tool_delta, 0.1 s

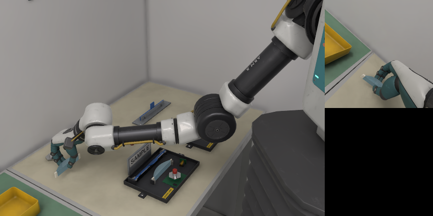R -303 635 811, -13 99 6, -90 -14 41, 15, tips 15 31 124, 23 61 125, 6 60 126, -10 41 57, -22 41 52. Base. Camera 1477, -1 48 88, 100 1 0

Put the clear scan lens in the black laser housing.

R499501498500500500486t501509498i500497499m500495499r500502499l500501499 B500500500
